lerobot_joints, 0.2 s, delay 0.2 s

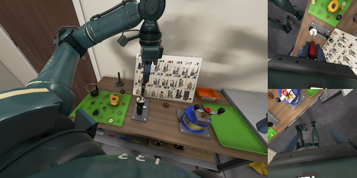R joints 131 45 -94 119 -52 98 -105, 317 -154 317, 0 0 -100, 0 -100 0, 110. L joints 107 50 -77 112 111 -109 -167, 380 203 283, 0 0 -100, 81 59 0, 23. Torso joints 333. Base. Head 37 40. Camera 97 51 482, 61 46 -64, 60 -80 0
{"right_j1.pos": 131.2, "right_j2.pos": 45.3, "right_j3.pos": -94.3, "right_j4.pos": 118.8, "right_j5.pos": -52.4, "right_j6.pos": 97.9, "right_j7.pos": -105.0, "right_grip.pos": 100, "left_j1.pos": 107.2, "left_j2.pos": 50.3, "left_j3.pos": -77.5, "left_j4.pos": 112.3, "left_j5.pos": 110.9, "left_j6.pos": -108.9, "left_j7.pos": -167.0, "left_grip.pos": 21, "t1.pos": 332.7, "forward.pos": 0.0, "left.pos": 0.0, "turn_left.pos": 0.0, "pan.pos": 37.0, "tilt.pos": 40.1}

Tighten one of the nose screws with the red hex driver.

{"right_j1.pos": 131.2, "right_j2.pos": 45.4, "right_j3.pos": -94.3, "right_j4.pos": 118.8, "right_j5.pos": -52.4, "right_j6.pos": 97.9, "right_j7.pos": -105.0, "right_grip.pos": 100, "left_j1.pos": 107.9, "left_j2.pos": 50.1, "left_j3.pos": -77.7, "left_j4.pos": 111.9, "left_j5.pos": 111.4, "left_j6.pos": -109.1, "left_j7.pos": -160.4, "left_grip.pos": 0, "t1.pos": 332.8, "forward.pos": 0.1, "left.pos": -0.2, "turn_left.pos": 0.0, "pan.pos": 36.9, "tilt.pos": 40.1}
